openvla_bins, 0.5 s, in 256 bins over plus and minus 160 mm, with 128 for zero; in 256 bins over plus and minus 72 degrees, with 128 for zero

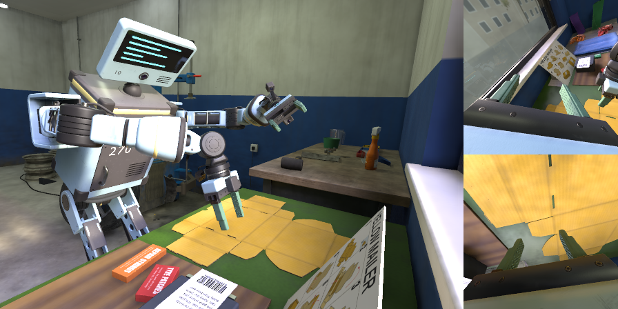R 1 175 674, 29 96 5, 51 -20 84, 72. L 172 -108 739, 7 37 -93, -78 59 18, 82. Base. Camera 375, 5 -98 -18

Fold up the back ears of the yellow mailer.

128 128 128 128 128 128 166 120 220 182 177 168 80 174 128 128 128
